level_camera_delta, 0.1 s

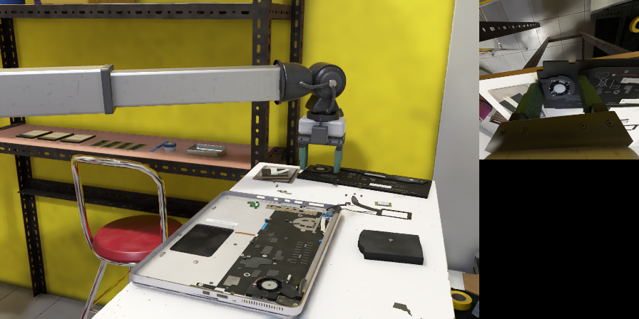R 180 304 996, 0 100 0, 95 0 -31, 62. Camera 324, 0 28 96, 100 -1 0

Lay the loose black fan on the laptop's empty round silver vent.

R500502501500501500497
